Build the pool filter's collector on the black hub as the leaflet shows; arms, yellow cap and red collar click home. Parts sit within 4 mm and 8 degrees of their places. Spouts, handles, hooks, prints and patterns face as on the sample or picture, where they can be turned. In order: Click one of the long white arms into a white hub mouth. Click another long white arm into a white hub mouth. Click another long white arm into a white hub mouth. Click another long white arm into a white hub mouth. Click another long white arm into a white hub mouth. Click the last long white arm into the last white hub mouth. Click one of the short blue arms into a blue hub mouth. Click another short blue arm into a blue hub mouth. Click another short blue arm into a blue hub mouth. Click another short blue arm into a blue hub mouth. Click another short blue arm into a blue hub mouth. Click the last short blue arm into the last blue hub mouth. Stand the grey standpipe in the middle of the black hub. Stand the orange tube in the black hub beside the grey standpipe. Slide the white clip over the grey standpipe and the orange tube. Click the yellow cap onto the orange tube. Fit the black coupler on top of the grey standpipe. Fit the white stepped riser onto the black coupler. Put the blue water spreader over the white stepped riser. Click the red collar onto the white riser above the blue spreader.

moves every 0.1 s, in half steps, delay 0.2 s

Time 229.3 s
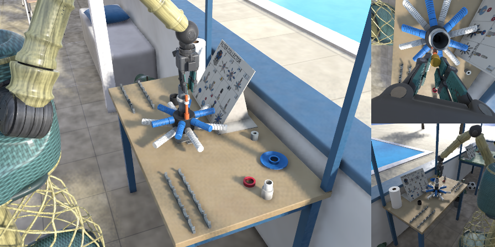C535 R501675565499600499593501537020e424532526

R500532500
R497528500
R497524500
R497530497
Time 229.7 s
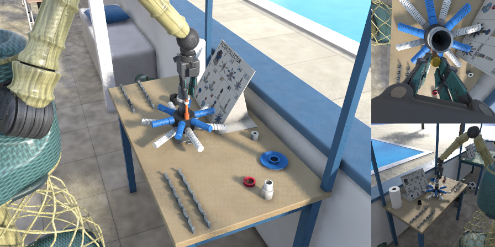C535 R501682565499600499593501537020e428535528

R499538498
R500540500
hold
R499520498
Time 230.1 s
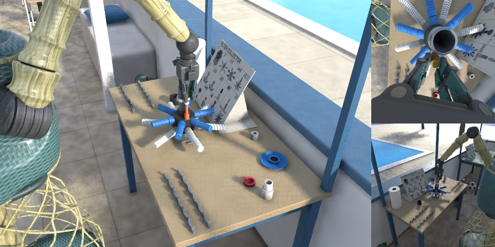C535 R501685565499600500593501537020e431536528

hold
hold
R499510498
R499500498
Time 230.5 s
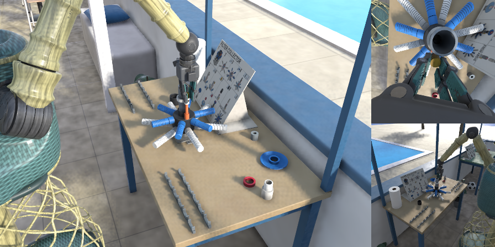C535 R501685565499600500593501537020e431536528

R499498498
hold
R500500500
R500504500
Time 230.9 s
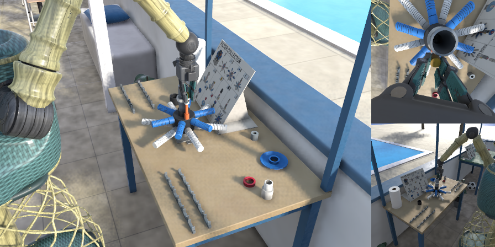C535 R500685565500600499593501537020e429536529

hold
hold
hold
R500502500500500500515
R498500501
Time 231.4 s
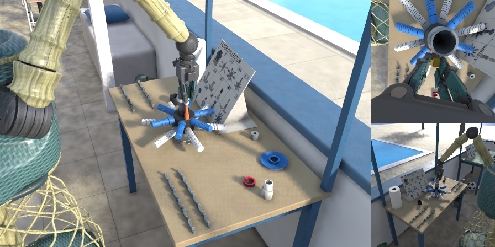C535 R500685565500600499593501537020e429536529

R498498501
R500496500
R500488500
R500478500
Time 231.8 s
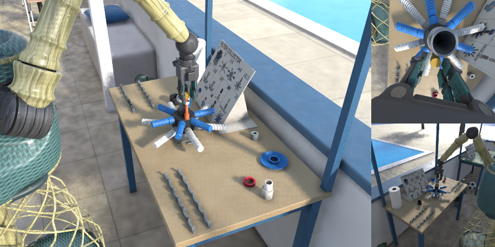C535 R500685565500600499593501537035e429536529

R498458501500498500500
R498444504500496500530
R496448514500486500500e483480478
R496464522500478500500
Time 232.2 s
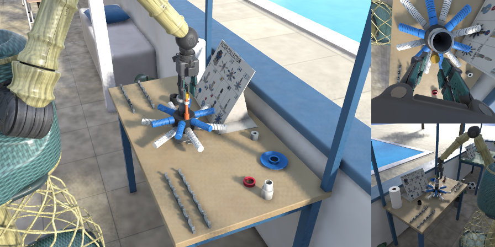C535 R500677565500600499592501538036e425533526

R497480524500476500500
R495492525500474500500
R492494531500468500500
R490494538500462500500
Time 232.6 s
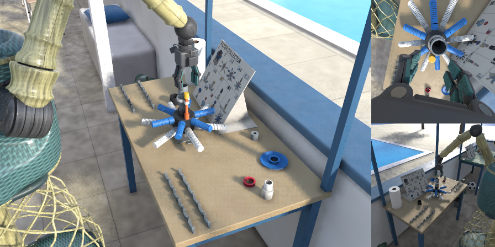C535 R500671569500600499586501552065e424531524

R488496547500448500500
R488496559500436500500
R487498567500430500500
R486500568500428500500
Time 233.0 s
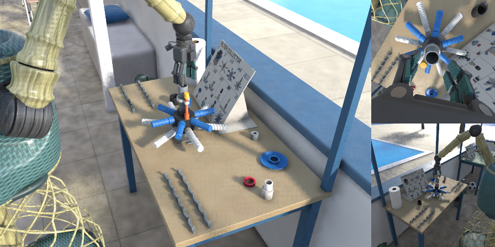C535 R497670580500600499558501582065e428532522

R484506570501428502500
R486508568501428502500e548524498
R484514567500428500500e549528502
R486518568502428499500e548532509
